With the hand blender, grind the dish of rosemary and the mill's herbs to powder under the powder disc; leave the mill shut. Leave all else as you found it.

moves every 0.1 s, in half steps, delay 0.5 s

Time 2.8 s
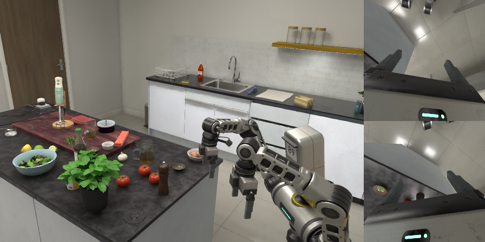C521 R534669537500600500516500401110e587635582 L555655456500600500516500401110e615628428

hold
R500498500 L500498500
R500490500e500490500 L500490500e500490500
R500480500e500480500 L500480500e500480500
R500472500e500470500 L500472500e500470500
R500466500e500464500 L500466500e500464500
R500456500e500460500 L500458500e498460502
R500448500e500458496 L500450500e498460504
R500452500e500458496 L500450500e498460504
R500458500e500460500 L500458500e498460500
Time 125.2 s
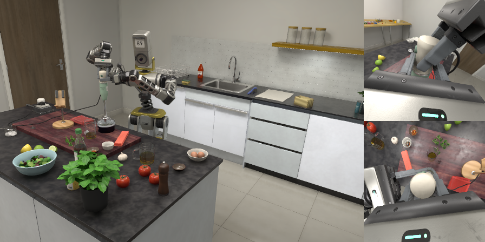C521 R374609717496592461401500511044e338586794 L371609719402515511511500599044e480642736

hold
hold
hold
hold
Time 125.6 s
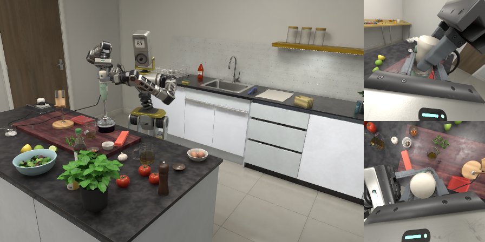C521 R374609717496592461401500511044e338586794 L371609719402515511511500599044e480642736

hold
hold
hold
hold
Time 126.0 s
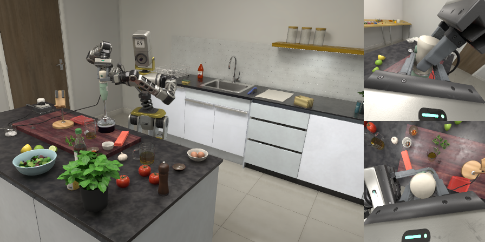C521 R374609717496592461401500511044e338586794 L371609719402515511511500599044e480642736

hold
hold
hold
hold
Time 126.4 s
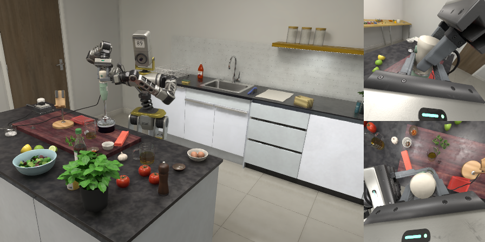C521 R374609717496592461401500511044e338586794 L371609719402515511511500599044e480642736

hold
hold
hold
hold
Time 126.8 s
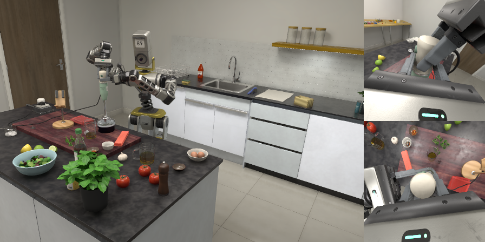C521 R374609717496592461401500511044e338586794 L371609719402515511511500599044e480642736

hold
hold
hold
hold
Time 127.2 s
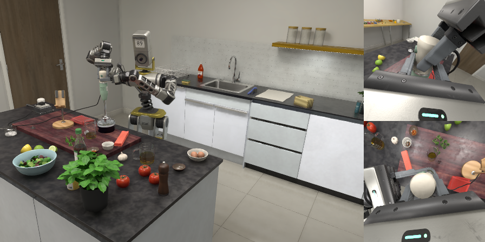C521 R374609717496592461401500511044e338586794 L371609719402515511511500599044e480642736

hold
hold
hold
hold
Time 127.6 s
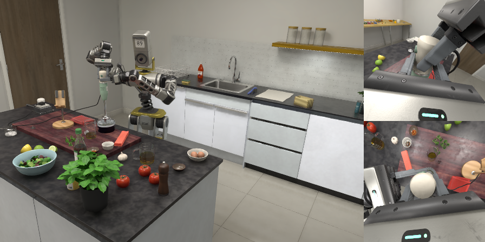C521 R374609717496592461401500511044e338586794 L371609719402515511511500599044e480642736

hold
hold
hold
hold
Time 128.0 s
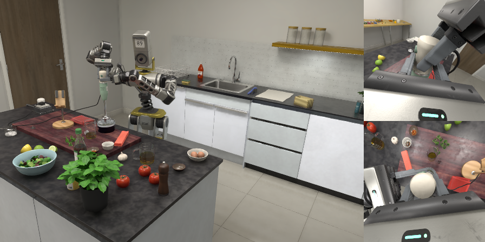C521 R374609717496592461401500511044e338586794 L371609719402515511511500599044e480642736

hold
hold
hold
hold
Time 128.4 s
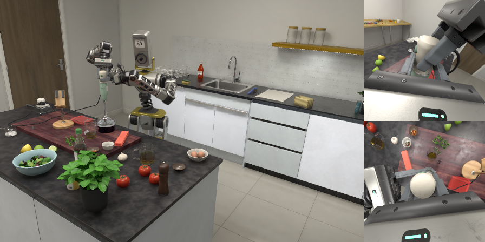C521 R374609717496592461401500511044e338586794 L371609719402515511511500599044e480642736

hold
hold
hold
hold
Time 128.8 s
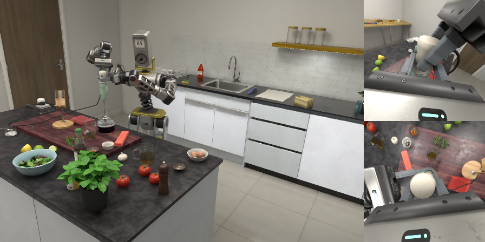C521 R374609717496592461401500511044e338586794 L371609719402515511511500599044e480642736

hold
hold
hold
hold
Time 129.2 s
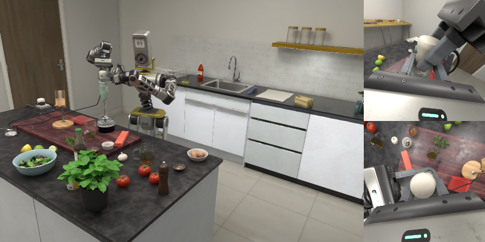C521 R374609717496592461401500511044e338586794 L371609719402515511511500599044e480642736

hold
hold
hold
hold
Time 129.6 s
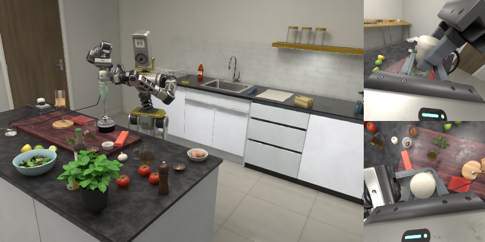C521 R374609717496592461401500511044e338586794 L371609719402515511511500599044e480642736

hold
hold
hold
hold
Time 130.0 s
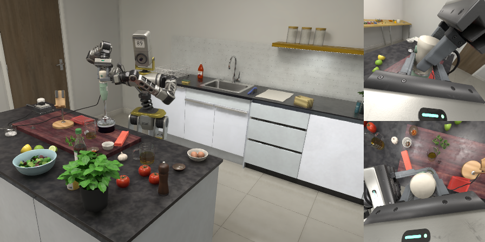C521 R374609717496592460401500511044e338586794 L371609719402515511511500599044e480642736

hold
hold
hold
hold
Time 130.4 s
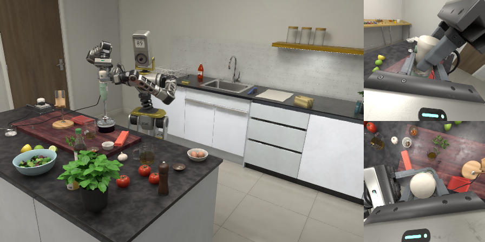C521 R374609717496592460401500511044e338586794 L371609719402515511511500599044e480642736

hold
hold
hold
hold
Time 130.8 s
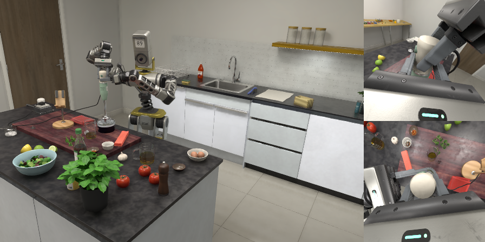C521 R374609717496592460401500511044e338586794 L371609719402515511511500599044e480642736

hold
hold
hold
hold
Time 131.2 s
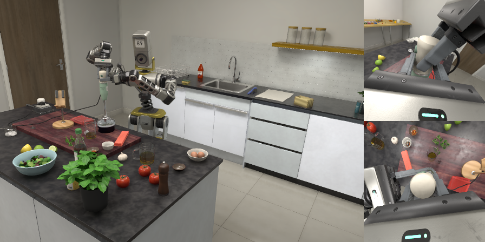C521 R374609717496592460401500511044e338586794 L371609719402515511511500599044e480642736

hold
hold
hold
hold
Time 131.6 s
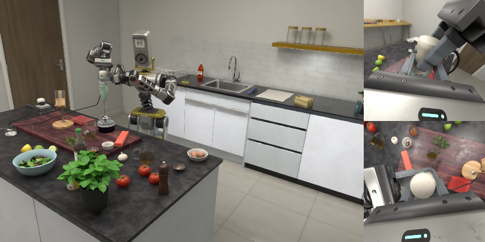C521 R374609717496592460401500511044e338586794 L371609719402515511511500599044e480642736

hold
hold
hold
hold
